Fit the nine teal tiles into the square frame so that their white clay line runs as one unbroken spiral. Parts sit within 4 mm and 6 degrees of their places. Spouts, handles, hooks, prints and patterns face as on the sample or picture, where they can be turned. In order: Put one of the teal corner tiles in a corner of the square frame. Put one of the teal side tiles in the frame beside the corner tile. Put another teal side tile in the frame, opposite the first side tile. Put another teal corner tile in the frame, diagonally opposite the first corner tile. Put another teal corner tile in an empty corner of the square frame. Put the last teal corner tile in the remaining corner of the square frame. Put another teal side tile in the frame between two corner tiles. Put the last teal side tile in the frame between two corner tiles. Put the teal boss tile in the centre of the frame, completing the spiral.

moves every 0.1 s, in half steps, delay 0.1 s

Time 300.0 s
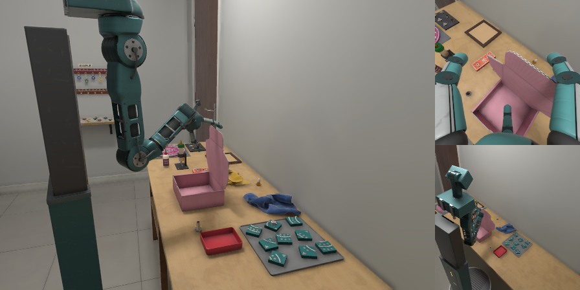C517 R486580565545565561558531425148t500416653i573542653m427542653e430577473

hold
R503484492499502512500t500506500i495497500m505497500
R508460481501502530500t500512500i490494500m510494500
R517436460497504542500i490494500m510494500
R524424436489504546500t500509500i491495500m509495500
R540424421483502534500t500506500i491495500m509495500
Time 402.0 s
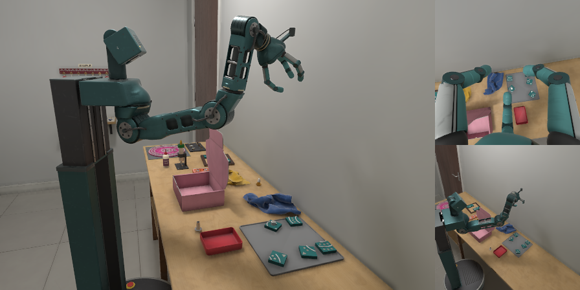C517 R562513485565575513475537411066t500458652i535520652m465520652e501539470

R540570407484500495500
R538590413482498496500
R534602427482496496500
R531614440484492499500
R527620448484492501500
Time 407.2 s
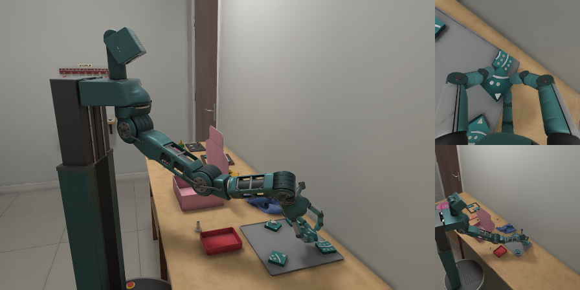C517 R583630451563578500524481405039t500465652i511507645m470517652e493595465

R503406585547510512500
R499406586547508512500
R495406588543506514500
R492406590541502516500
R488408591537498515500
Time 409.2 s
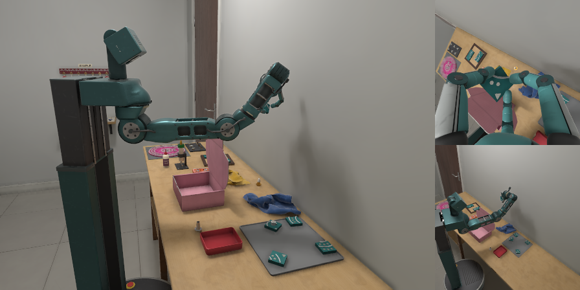C517 R557543555515579559530553421039t500465652i511507645m470517652e511558503

R457470623484490499500m520487493
R457486625482492494500m520487492
R459506625478494494500t500517494m521486492
R457520623476496494500m521486492
R456536621475498492500m521486492
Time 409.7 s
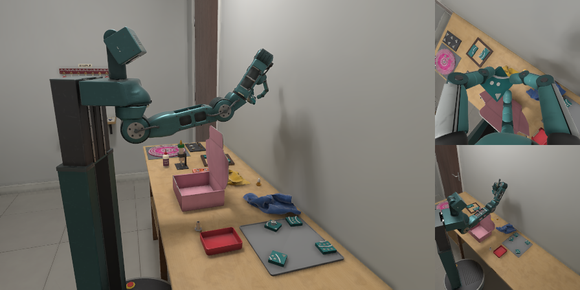C517 R546540587512588545537538415039t500465652i511507645m470517652e505545529

R454546617475500490500m521486492
R452558610471500487500m521486491
R451566602469500483500m521486491
R448574596467498481500m521486491
R444580592466498479500m521486491
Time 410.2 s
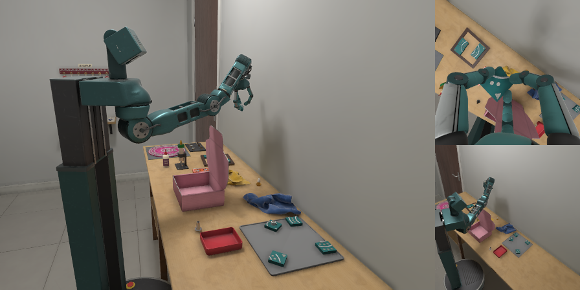C517 R534555616522595521541510409039t500465652i511507645m470517652e492545554

R441586583468496475500m521486491
R441590577472494476500m521486491
R444598571478494478500m521486491
R448602564484492479500m521486491
R449608558490490481500m521486491
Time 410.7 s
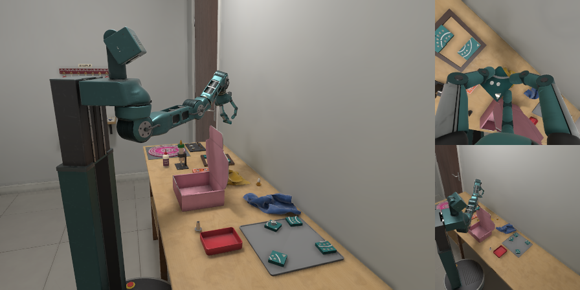C517 R519579636541591497543478413039t500465652i511507645m470517652e474553573

R449612552493490483500m521486491
R452614548497490486500m521486491
R452616544499488486500m521486491
R452616540501486486500m521486491
R453616536503486486500m521486491
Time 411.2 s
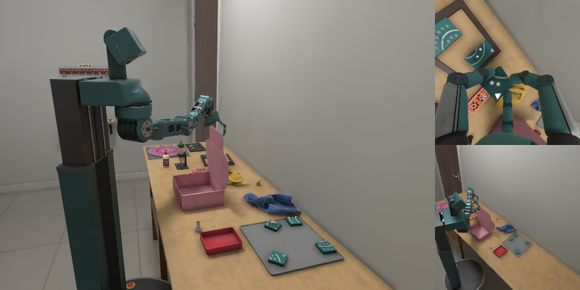C517 R507609650554584498548467418039t500465652i511507645m470517652e460575580

R457608532503486486500m521486491
R462596527503486486500m521486491
R466578519505488488500m521486491
R475558512503492492500m521486491
R487534507502496496500m521486491
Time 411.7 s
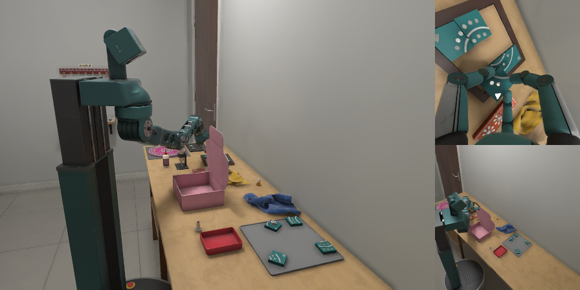C517 R497634657564577507553463423039t500465652i511507645m470517652e450593578

R496516504m521486491
R500506500m521486491
R500502500m521486491
Rm521486491
Rm521486491
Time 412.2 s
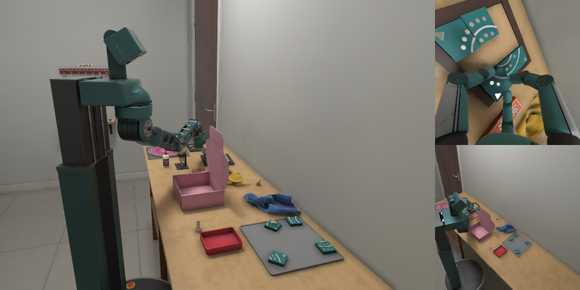C517 R495638658564576508553463424039t500465652i511507645m470517652e448595577

Rm521486491
Rm521486491
Rm521486491
R498502498m521486491
R496506498498500502500m521486491
R496512500m521486491
R498514502m521486491
R498516500m521486491
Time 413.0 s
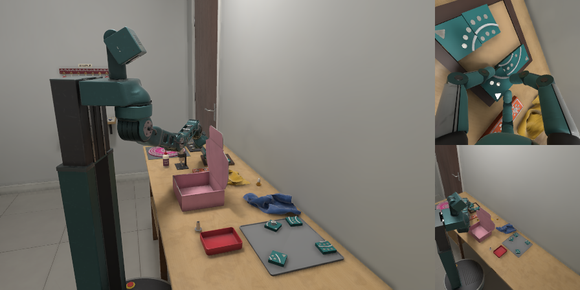C517 R495639658564577507553463424039t500465652i511507645m470517652e448595577

R500512498m521486491
R504508498m521486491
R508506497m521486491
R508506499m521486491
R504510498m521486491
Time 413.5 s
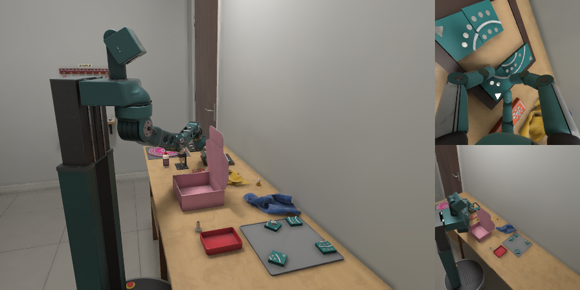C517 R496642657564577507553463424039t500465652i511507645m470517652e448595577

Rm521486491
Rm521486491
R502500500m521486491
Rm521486491
Rm521486491
R500502500m521487491
R500504500t500513496m516490494
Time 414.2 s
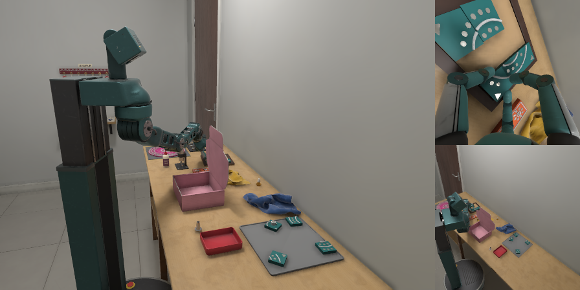C517 R496643657563577507554463424039t500465652i511507645m470517652e449595577

Rt500504499m506496499
Rt500499500m499500500
Rt500499500i501501500
Rt500499500i502501501m499501500
Rt500498500i503502501m499501500
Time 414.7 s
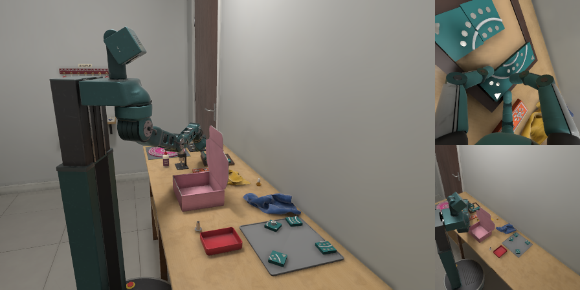C517 R496644657564577507553463424042t500463652i512507645m468519653e449595577

Rt500496500i508504502m497502500
Rt500495500i516509505m496502500
Rt500497500i517510505m498501500
Rt500501500i514508504m500500499
Ri508505502
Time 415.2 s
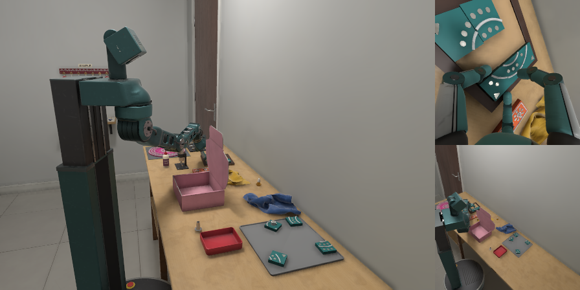C517 R496643657564577507553463424060t500458652i527516651m465520653e449595577

R500500498i505503501m501499500
R500500496t500501500
R500496496
R500492498
hold
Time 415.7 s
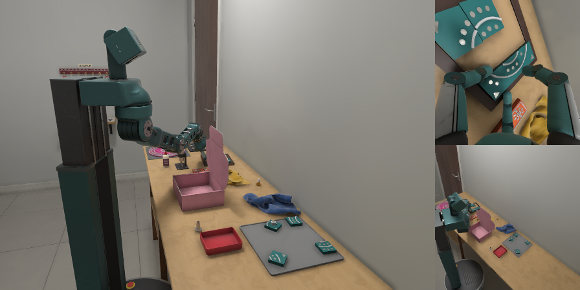C517 R496643657564577507554463424062t500460652i534519652m466520653e449596576

hold
hold
R500492500
R500478500
R502450500502496504500
R504422498501492510500t500498500i502501501m498501500
